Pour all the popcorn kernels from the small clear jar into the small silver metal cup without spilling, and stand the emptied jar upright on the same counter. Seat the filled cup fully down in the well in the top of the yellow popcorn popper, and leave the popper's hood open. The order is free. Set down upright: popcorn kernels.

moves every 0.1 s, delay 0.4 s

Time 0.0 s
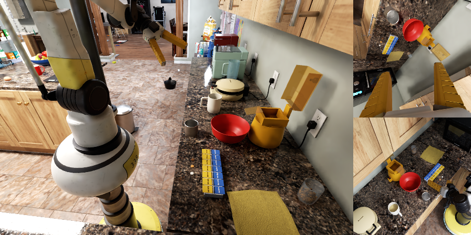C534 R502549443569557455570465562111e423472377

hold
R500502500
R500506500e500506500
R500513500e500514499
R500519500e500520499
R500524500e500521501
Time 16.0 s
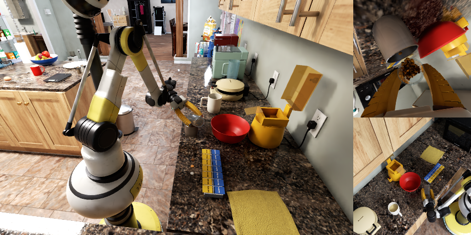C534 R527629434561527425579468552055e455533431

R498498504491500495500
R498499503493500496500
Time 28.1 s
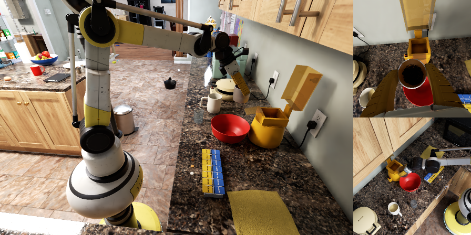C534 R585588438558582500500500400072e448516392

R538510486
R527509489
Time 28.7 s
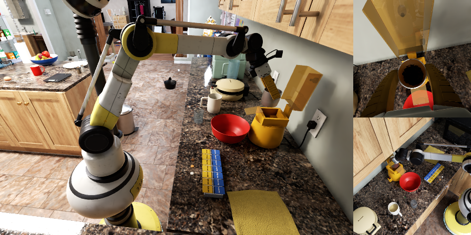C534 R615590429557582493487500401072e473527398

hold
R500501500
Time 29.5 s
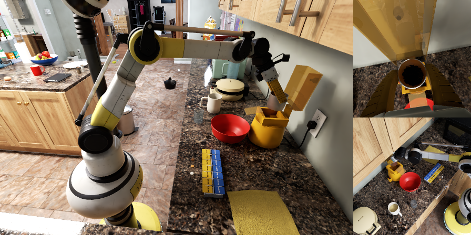C534 R620594426558581493487500401072e477530398

R500521500
R500518500
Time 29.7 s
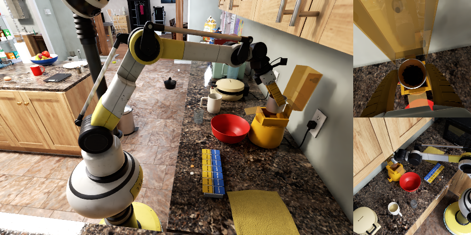C534 R620598427559580492487500401072e477530398

R500513500
R500508500
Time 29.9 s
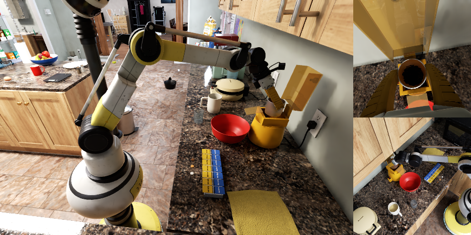C534 R620603427559580492487500401072e478531399

R500503500
hold
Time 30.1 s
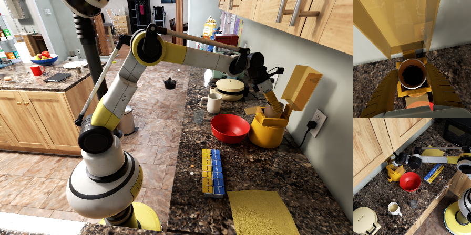C534 R620607427559580492487500401072e479532399

hold
R500501500500500500528
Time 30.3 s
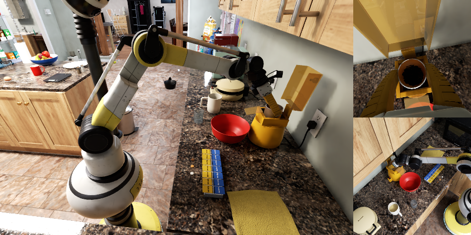C534 R620610427559580492487500401072e480532399

hold
hold
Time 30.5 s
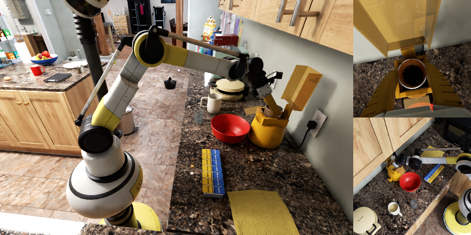C534 R620611427559580492487500401072e480533399

hold
hold
hold
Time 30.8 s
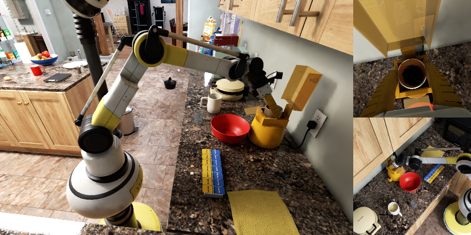C534 R620611427559580492487500401072e480533399

R498497501
R494491501
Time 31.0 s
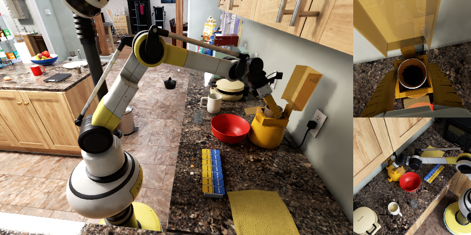C534 R620611427559581492487500401098e480533399

R488484501
R483478502
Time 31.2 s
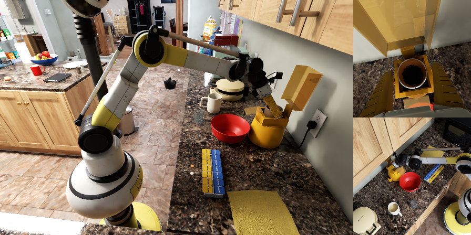C534 R620611427559581492487500401102e480533399

R477474503500500500509
R470472504
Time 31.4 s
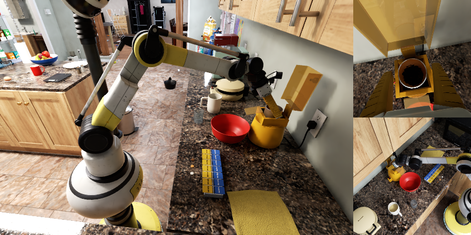C534 R620611427559581492487500401102e480533399

R462473504
R457478505
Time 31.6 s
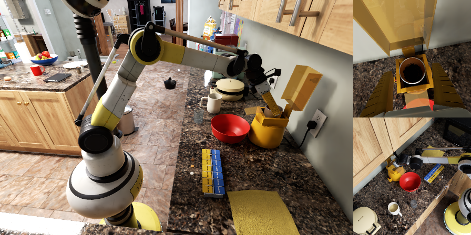C534 R617607427559581492487500401102e477531399

R457483505
R460487505
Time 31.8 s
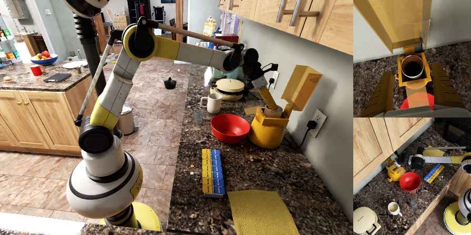C534 R612601428559581492487500401102e473527398

R467491504
R475493503
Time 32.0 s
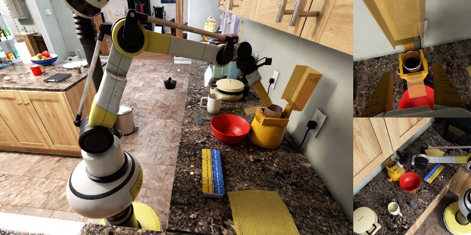C534 R603596429559580492487500401110e465523397

R485496502
R494499501
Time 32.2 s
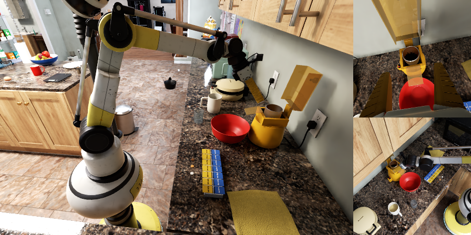C534 R594592431559580492487500401111e457519395

hold
R500500500
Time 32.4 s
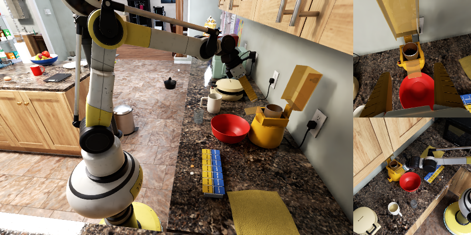C534 R588591431559580492487500401111e451517393

hold
hold
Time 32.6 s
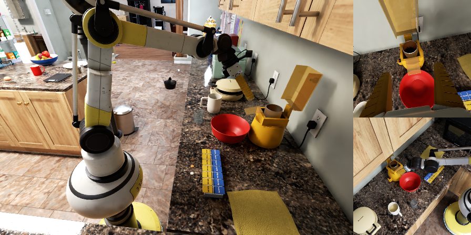C534 R585590432559580492487500401111e448516392

hold
hold
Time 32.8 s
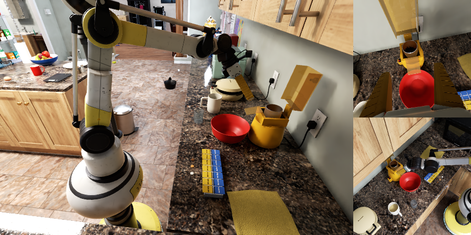C534 R585590432559580492487500401111e448516392

hold
hold
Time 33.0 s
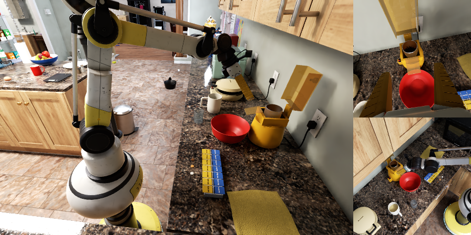C534 R585590432559580492487500401111e448516392

hold
hold
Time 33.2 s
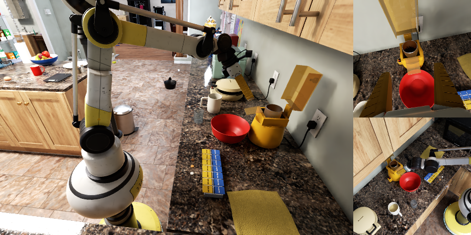C534 R585590432559581492487500401111e448516392

hold
hold
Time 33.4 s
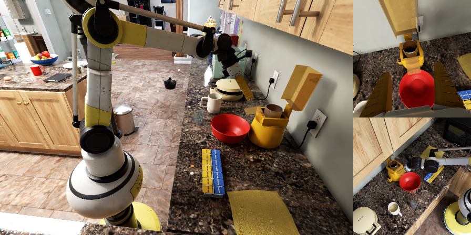C534 R585590432559581492487500401111e448516392

hold
hold
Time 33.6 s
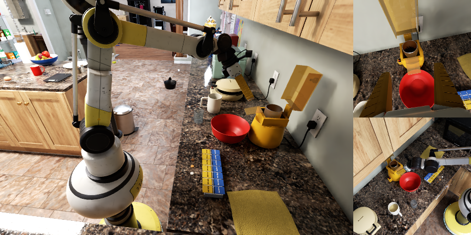C534 R585590432559581492487500401111e448516392

done
